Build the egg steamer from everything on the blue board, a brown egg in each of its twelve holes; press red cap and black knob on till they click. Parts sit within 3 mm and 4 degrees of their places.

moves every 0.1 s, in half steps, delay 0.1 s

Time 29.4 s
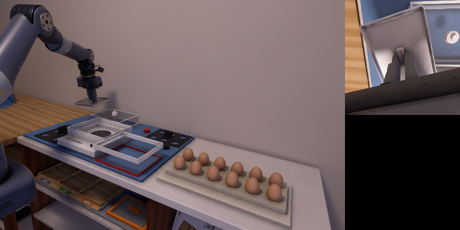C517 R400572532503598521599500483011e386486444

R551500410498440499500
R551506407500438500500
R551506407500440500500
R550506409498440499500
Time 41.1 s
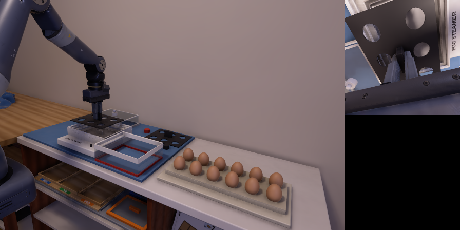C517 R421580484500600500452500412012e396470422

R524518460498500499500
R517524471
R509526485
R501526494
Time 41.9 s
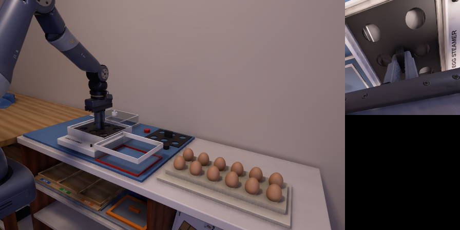C517 R424588478500600500452500412012e399471423

hold
R499502497498500499515
hold
hold
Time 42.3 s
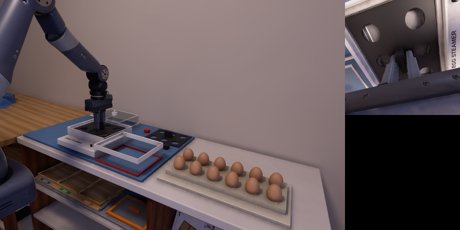C517 R424588478500600499452499412022e399471423

hold
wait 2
R501484498
R504470498500500500530
R518454485
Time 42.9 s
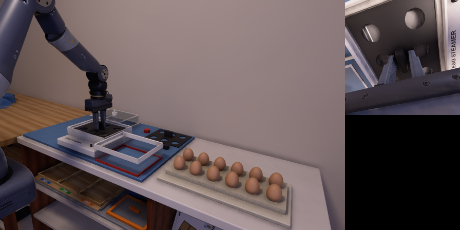C517 R424586478500600499452499412027e398470422

R540448472500498500500
R571460451502490501500
R593482434500478500500
R608494425500470500500
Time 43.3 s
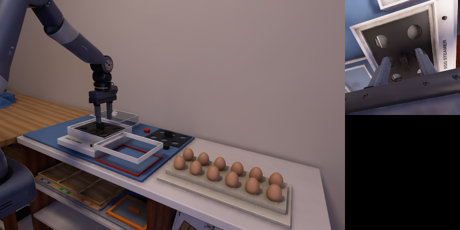C517 R435577470500600500457500410057e402467413

R608500425500464500500
R607504426500462500500
R605506425500462500500
R604506427498462499500
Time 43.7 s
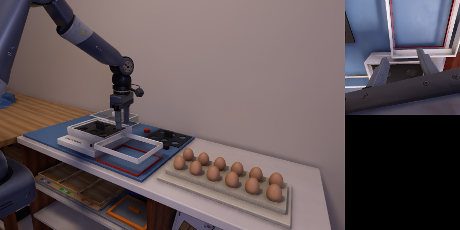C517 R456577457500600500479500402057e410468409

R607504426498462499500
R607504426500462500500
R605506425500462500500
R604508427501462498500
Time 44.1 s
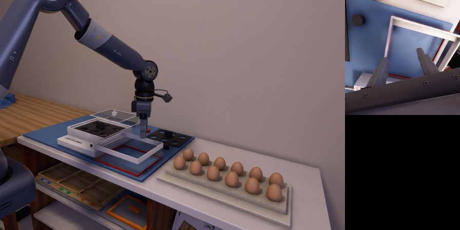C517 R479579441499600500507500400057e422472404

R601508428498464499500
R595512433498472499500
R580516443500482500500
R554516460501492498500
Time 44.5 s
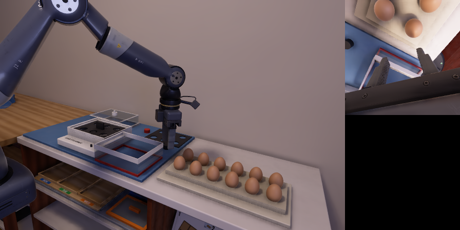C517 R503581424499600500534500406057e437482397

R529516478
R512510491
R503502499498500499500
hold
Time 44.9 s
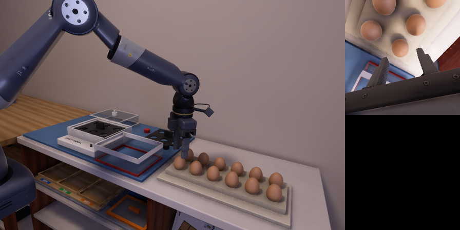C517 R510584420500600501536501407057e440484396

R497498501
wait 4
R497498501
hold
hold
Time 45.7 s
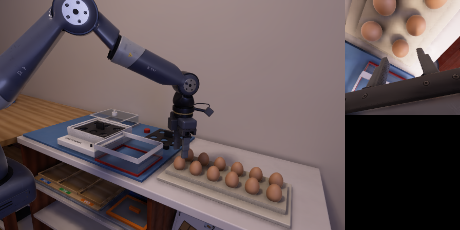C517 R509584420500600500536500407057e440484396

hold
R499514502
R501532505500498500500
R500550504
R499554502
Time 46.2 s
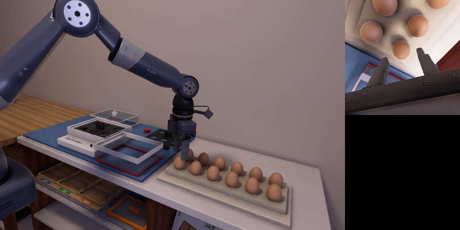C517 R510587421500600500536500407057e442486397

R498544499
R498528499
R498514499
hold
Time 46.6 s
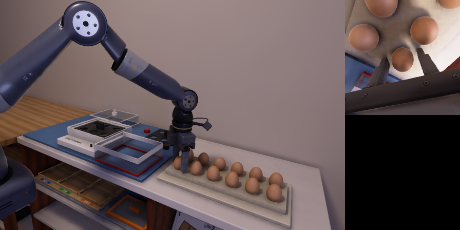C517 R510597421500600500537500407057e445490399

hold
R498498499500500500480
hold
R498498499
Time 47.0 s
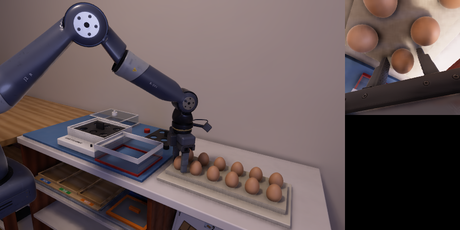C517 R510598421500600500537500407052e445490399

hold
R498498499501500498494
hold
hold
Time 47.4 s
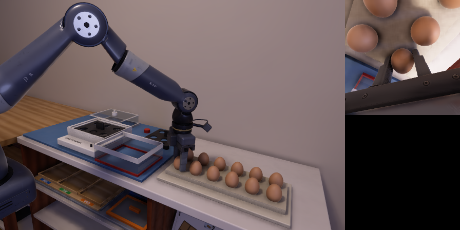C517 R510598421500600500537500407040e445490399

hold
R498486499
R497470501
R492446505
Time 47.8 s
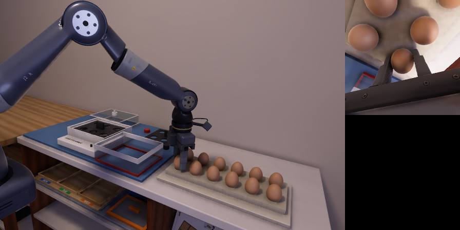C517 R510596421500600500537500407040e445490398

R483428513
R457422533
R433432553499498502500
R416448566499496502500
